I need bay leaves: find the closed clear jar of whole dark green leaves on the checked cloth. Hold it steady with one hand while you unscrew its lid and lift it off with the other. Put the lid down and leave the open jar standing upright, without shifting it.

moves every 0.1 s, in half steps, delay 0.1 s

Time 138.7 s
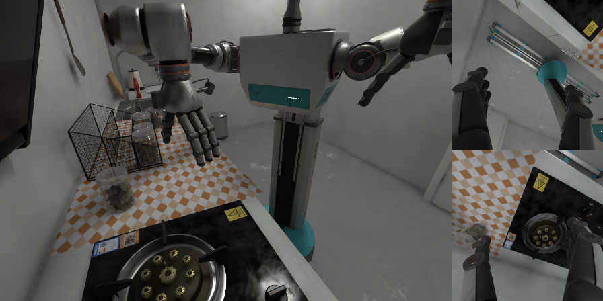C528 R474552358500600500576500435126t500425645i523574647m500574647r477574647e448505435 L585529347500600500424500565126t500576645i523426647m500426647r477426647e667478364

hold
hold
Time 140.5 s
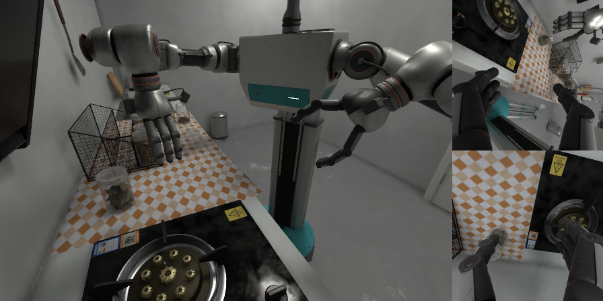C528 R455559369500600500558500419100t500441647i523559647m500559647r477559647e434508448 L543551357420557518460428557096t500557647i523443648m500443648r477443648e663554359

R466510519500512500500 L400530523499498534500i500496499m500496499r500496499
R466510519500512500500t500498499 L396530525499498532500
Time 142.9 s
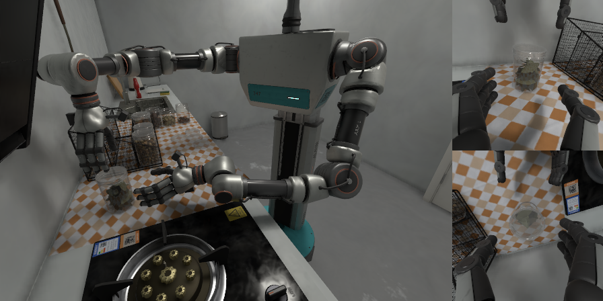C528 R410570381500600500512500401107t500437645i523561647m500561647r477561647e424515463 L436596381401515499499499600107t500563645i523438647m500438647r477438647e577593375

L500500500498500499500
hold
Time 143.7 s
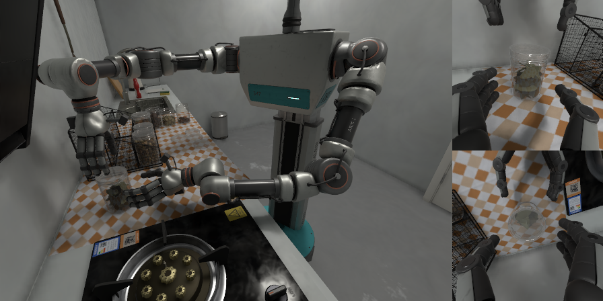C528 R409573381500600500512500401097t500443646i523558647m500558647r477558647e424516463 L426598381401516499499500600096t500556646i523442647m500442647r477442647e569588374

R499534502t500496499i500500499m500500499r500500499 L432512497t500505500i500500499m500500499r500500499
R500534500t500503500i500496500m500496500r500496500 L451508499t500498500i500503500m500503500r500503500
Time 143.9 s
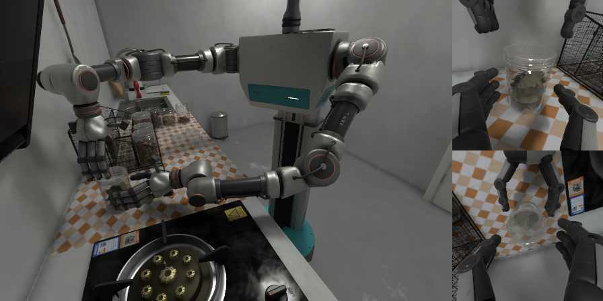C528 R409578381500600500512500401094t500445646i523557647m500557647r477557647e424519463 L415600381401516499499500600093t500555646i523445647m500445647r477445647e555578373

R500530500t500512500i500492501m500492501r500492501 L468504499t500490500i500506500m500506500r500506500
R500524500t500497499i500501500m500501500r500501500 L484502498t500498499i500504500m500504500r500504500
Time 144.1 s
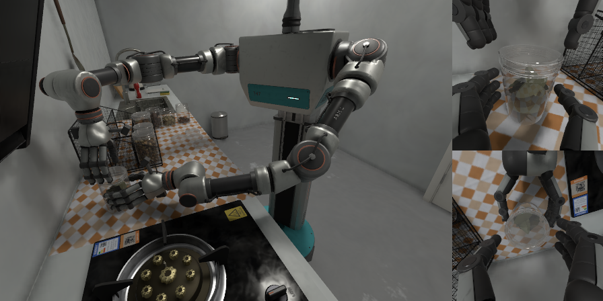C528 R409581381500600500512500401090t500446646i523555647m500555647r477555647e424520463 L412600381401516499499500600091t500554646i523446647m500446647r477446647e550574372

R500520500 Lt500495499i500508500m500508500r500508500
R500514500 Lt500494499i500511500m500511500r500511500
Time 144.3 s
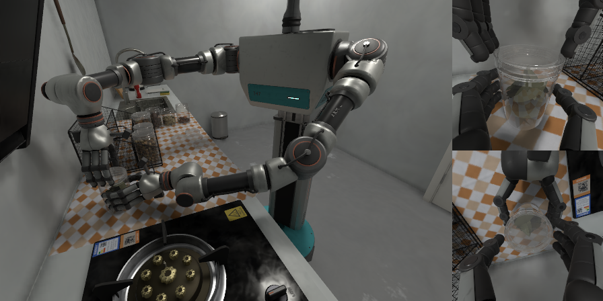C528 R409584381500600500512500401091t500446646i523555647m500555647r477555647e424522463 L411600381401516499499500600084t500551646i523449647m500449647r477449647e549573372

R500508500 Li500512500m500512500r500512500
R500504500 Lt500499500i500501500m500501500r500501500
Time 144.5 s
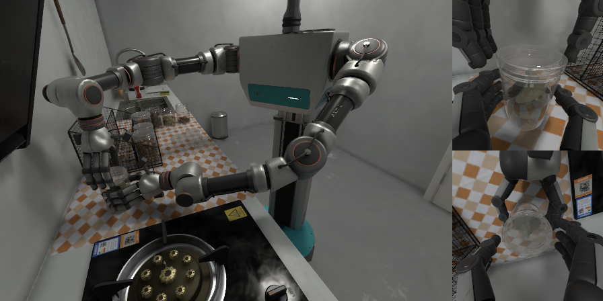C528 R409585381500600500512500401097t500442645i523557647m500557647r477557647e424522463 L411600381401516499499500600079t500551645i523454647m500454647r477454647e549573372

Lt500485500i500504500m500504500r500504500
Rt500503500i500498500m500498500r500498500 Lt500472497i500509499m500509499r500509499
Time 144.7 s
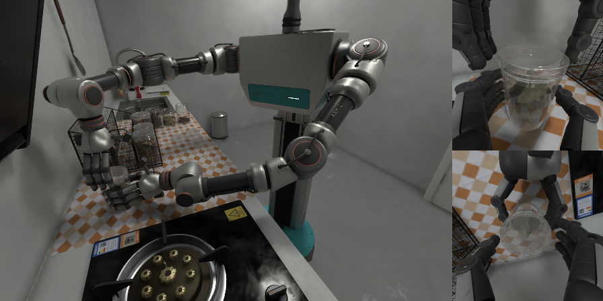C528 R409585381500600500512500401098t500442645i523557647m500557647r477557647e424522463 L411600381401516499499500600080t500552645i523454647m500454647r477454647e549573372

Rt500509500i500492500m500492500r500492500 Lt500469496i500512499m500512499r500512499
Rt500512500i500489500m500489500r500489500 Lt500468494i500518498m500518498r500518498
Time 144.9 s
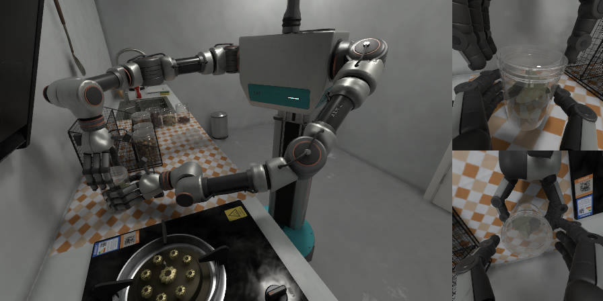C528 R409585381500600500512500401093t500444645i523555647m500555647r477555647e424522463 L411600381401516499499500600077t500548645i523454647m500454647r477453647e549573372

Ri500489500m500489500r500489500 Li500519498m500519498r500519498
Rt500504500i500488500m500495500r500488500
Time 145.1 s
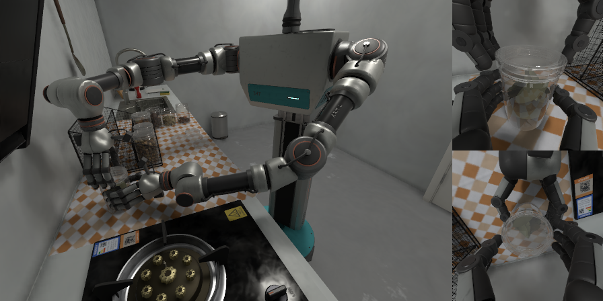C528 R409585381500600500512500401084t500449645i523549647m500550647r477549647e424522463 L411600381401516499499500600075t500547645i523454647m500454647r477454647e549573372

Rt500500501i500499500m500497500r500499500 Lt500470495
Rt500512500i500495500m500491500r500496500
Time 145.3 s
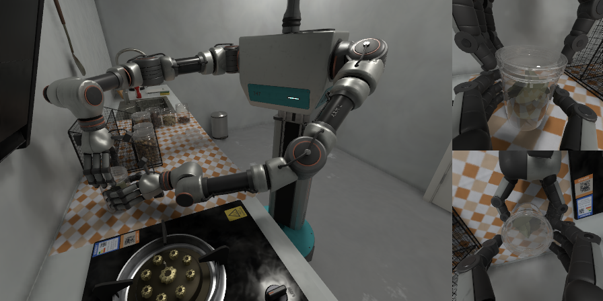C528 R409585381500600500512500401084t500448645i523545647m500550647r477543647e424522463 L411600381401516499499500600075t500547645i523455646m500455646r477454646e549573372

Rt500526498i500490500m500486500r500492500
Rt500529497i500488499m500484500r500489499
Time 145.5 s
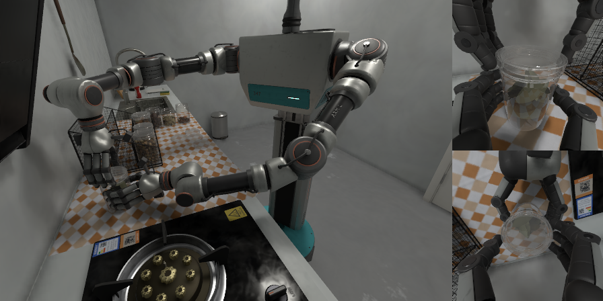C528 R409585381500600500512500401083t500449645i523546647m500549647r477543647e424522462 L411600381401516499499500600075t500547645i523455646m500455646r477454646e549573372

Rt500531495i500482498m500478498r500484498
Rt500532495i500481498m500477498
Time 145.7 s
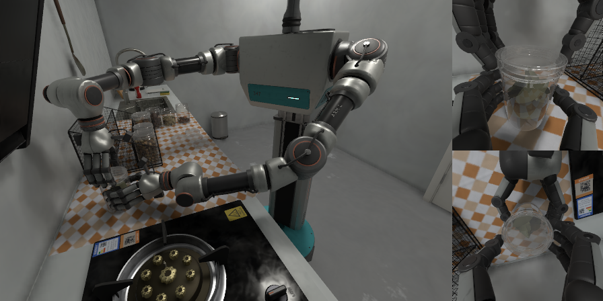C528 R409585381500600500512500401081t500451645i523545647m500549647r477542647e424522463 L411600381401516499499500600075t500547645i523455646m500455646r477454646e549573372

hold
hold
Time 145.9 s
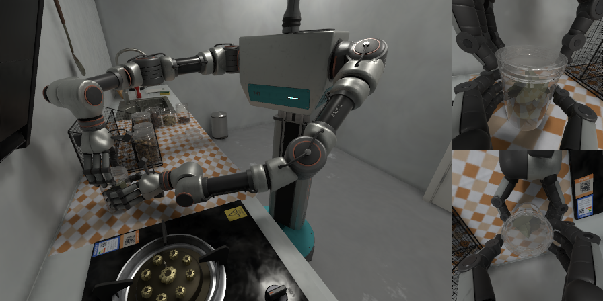C528 R409585381500600500512500401081t500451645i523545647m500549647r477541647e424522462 L411600381401516499499500600075t500547645i523455646m500455646r477454646e549573372

hold
R500500500500492500500
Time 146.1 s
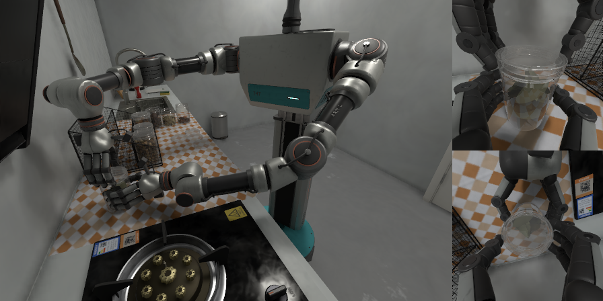C528 R409585381500600500512500401081t500451645i523545647m500549647r477541647e424522462 L411600381401516499499500600075t500547645i523455646m500455646r477454646e549573372

R500500500500480500500
R501500498500470500500
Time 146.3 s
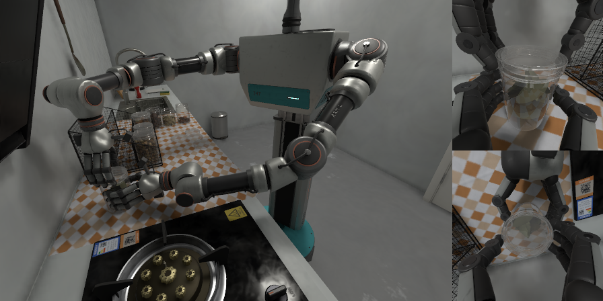C528 R409585381500600500518500402080t500451645i523545647m500549647r477541647e424522462 L411600381401516498498500600075t500548645i523455646m500455646r477455646e550573373

R501500498500458500500
R501500498500442500500
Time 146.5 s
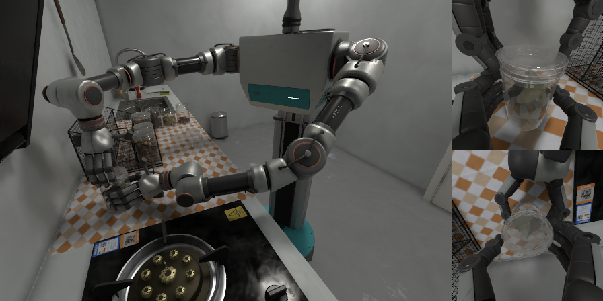C528 R409585381500600500528500404080t500451645i523545647m500549647r477541647e424522462 L411600380401516497497500600075t500548645i523455646m500455646r477455646e550574373

R503500500500428500500
R503500500500414500500
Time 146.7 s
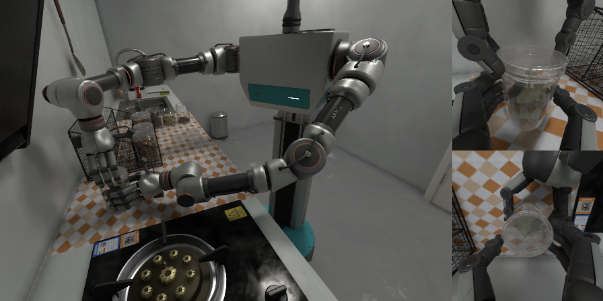C528 R409585381500600500555500416081t500451645i523545647m500549647r477541647e424522462 L411600380401516497497500600075t500548645i523455646m500455646r477455646e550574374

R501500498500406500500 L500500503500502500500
R501500498500402500500
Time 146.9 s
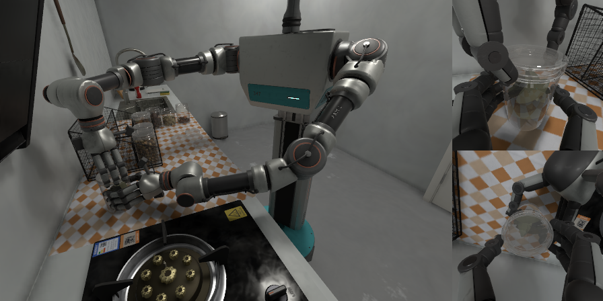C528 R409585380500600500580500440081t500451645i523545647m500549647r477541647e424522462 L411600381401516498498500600075t500548645i523455646m500455646r477455646e550574374

R503500500500402500500
R503500500498404499500 L500500500
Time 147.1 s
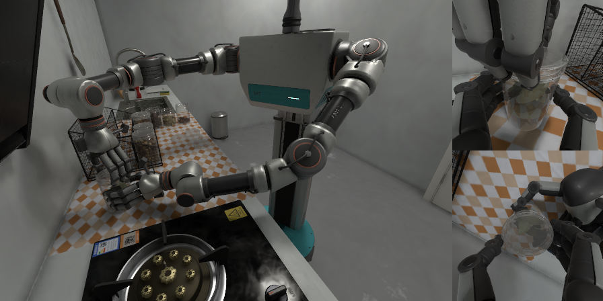C528 R410585380500600500594500465080t500451645i523545647m500549647r477541647e424522462 L411600381401516498498500600075t500548645i523455646m500455646r477455646e550574374

R501500498500404500500
R503500500500402500500
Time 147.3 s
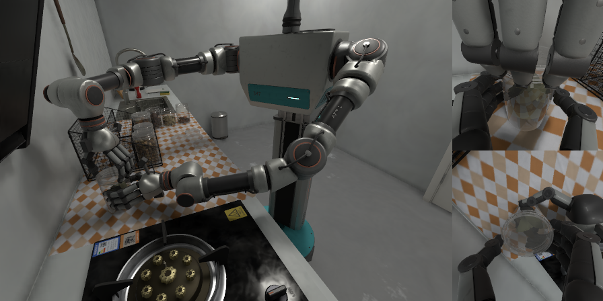C528 R410585380500600500600500500080t500451645i523545647m500549647r477541647e424522462 L411600381401516498498500600075t500548645i523455646m500455646r477455646e550574373

R502500501500404500500
R502500501500404500500
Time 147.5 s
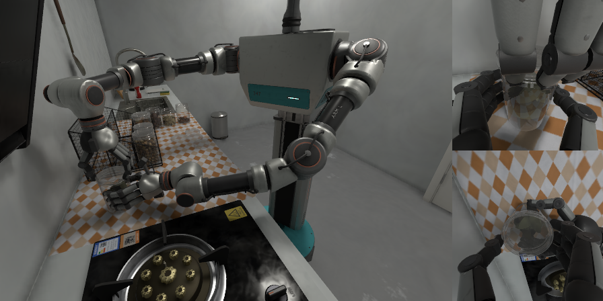C528 R410585380500600500593500536080t500451645i523545647m500549647r477541647e424522462 L411600381401516498498500600075t500548645i523455646m500455646r477455646e550574373

R502500501500404500500
R502500501500404500500
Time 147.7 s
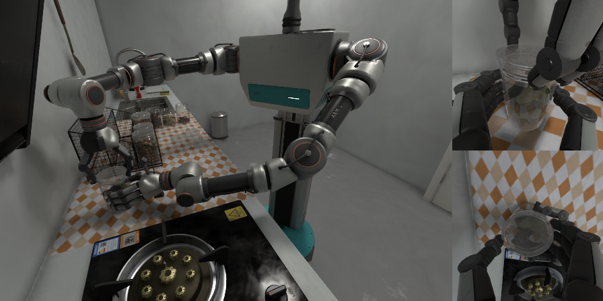C528 R410584381500600500568500573080t500451645i523545647m500549647r477541647e424522462 L411600381401516498498500600075t500548645i523455646m500455646r477455646e550574373

R502500501500404500500
R500500503500402500500
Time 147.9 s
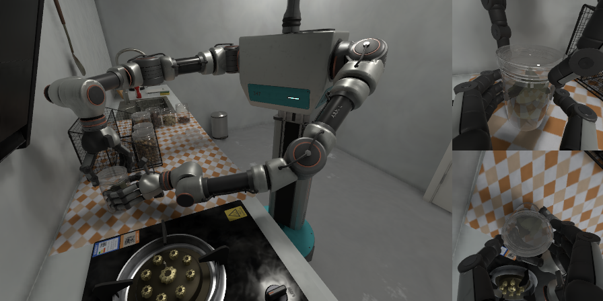C528 R410584381500600500538500593080t500451645i523545647m500549647r477541647e424522463 L411600381401516498498500600075t500548645i523455646m500455646r477455646e550574373

R500500503500402500500
R499500502500404500500
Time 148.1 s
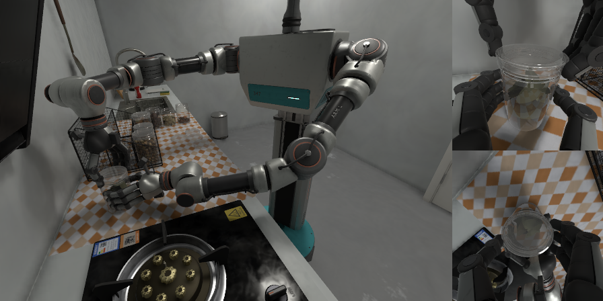C528 R410584381500600500502500600080t500451645i523545647m500549647r477541647e424522463 L411600381401516498498500600075t500548645i523455646m500455646r477455646e550574373

R499500502500404500500
R499500502500404500500
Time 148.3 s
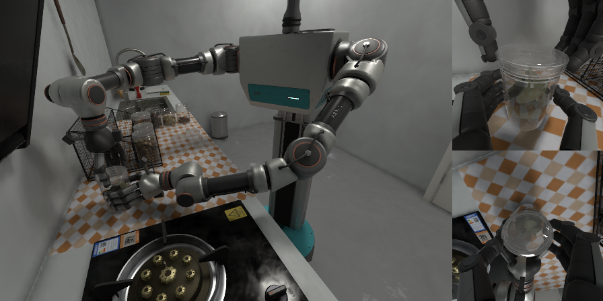C528 R410584381500600500475500597080t500451645i523545647m500549647r477541647e423522463 L411600381401516498498500600075t500548645i523455646m500455646r477455646e550574373

R499500502500404500500
R499500502500404500500
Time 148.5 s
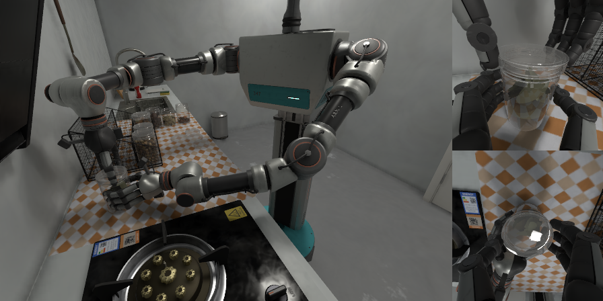C528 R410584381500600500442500582080t500451645i523545647m500549647r477541647e423522463 L411600381401516498498500600075t500548645i523455646m500455646r477455646e550574373

R499500502500404500500
R497500500500404500500
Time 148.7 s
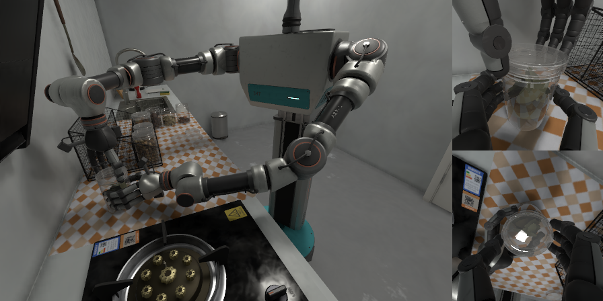C528 R410584382500600500412500548080t500451645i523545647m500549647r477541647e423522464 L411600381401516498498500600075t500548645i523455646m500455646r477455646e550574373

R497500500500404500500
R498500499500404500500
